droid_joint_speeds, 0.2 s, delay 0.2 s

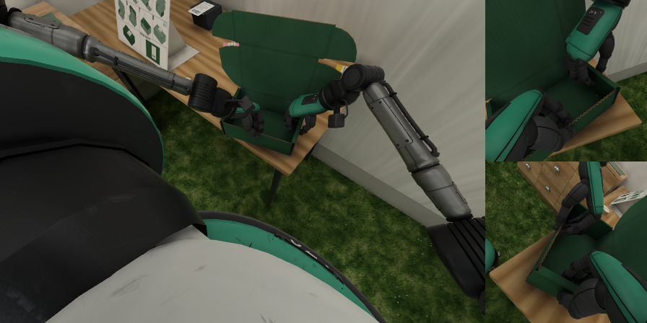R joints 55 4 -59 73 65 -76 -46, 455 114 839, 2 -11 -99, -15 98 -11, 7, tips 15 38 123, 22 60 125, 4 62 124, -13 63 121, -27 61 109. L joints -48 103 16 131 35 -28 88, 372 214 843, -10 -35 -93, -100 2 9, 0, tips 18 -42 124, 21 -55 125, 4 -52 124, -12 -49 121, -28 -52 110. Torso joints 275. Base. Head 35 59. Camera 92 39 1309, 35 30 -89, 57 -82 -5

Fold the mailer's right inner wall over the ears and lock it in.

[0.12, -0.12, -0.16, -0.10, -0.18, -0.12, 0.16, 1.00, -0.005, -0.032, 0.026, 0.001, 0.019, 0.013, -0.001, 0.009, 0.005, 0.004, 0.005, 0.004, 0.000, 0.000, 0.000, 0.01, -0.01, -0.01, 0.00, 0.00, 0.00, -0.01, 1.00, 0.000, 0.000, 0.000, 0.000, 0.000, 0.000, 0.000, 0.000, 0.000, 0.000, 0.000, 0.000, 0.000, 0.000, 0.000, 0.000, 0.000, 0.000, 0.00, 0.00, 0.00]
